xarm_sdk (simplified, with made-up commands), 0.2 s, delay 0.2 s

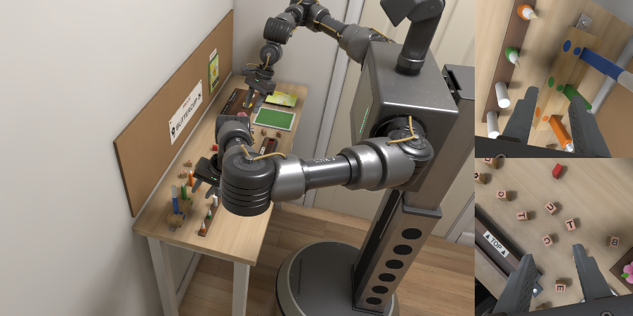R 482 -202 154, 24 29 -93, 77 -63 0, 40. L 563 214 105, 44 -5 -90, 90 7 43, 34. Base. Camera 333 948 923, 12 -74 -66, -98 -19 3
right.set_servo_cartesian([481.6, -201.7, 153.6, 179.9, -22.2, 50.6])
right.set_gripper_position(310)
left.set_servo_cartesian([563.3, 213.7, 105.5, 154.2, 4.2, 92.6])
left.set_gripper_position(262)
base.move(0.0, 0.0, 0.0)

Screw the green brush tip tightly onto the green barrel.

right.set_servo_cartesian([481.8, -201.5, 153.5, 179.9, -22.1, 50.6])
left.set_servo_cartesian([547.6, 223.0, 96.9, 171.8, 9.8, 133.2])
base.move(0.1, 0.0, 0.0)
